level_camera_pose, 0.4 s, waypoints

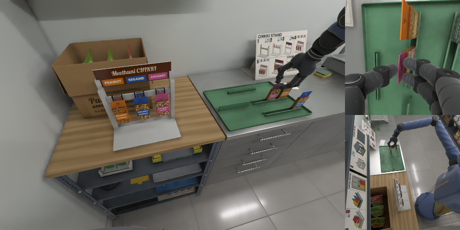R 583 420 671, -8 95 32, 23 33 -92, 8, tips 0 -20 177, 15 11 178, -15 10 178. Base. Camera 552, 0 70 72, 100 1 0
R646605418492595532523533408008t500500500i500500500m500500500 B500500500

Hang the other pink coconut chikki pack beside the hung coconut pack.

R646607417492594532523533408008i500500501m500499500
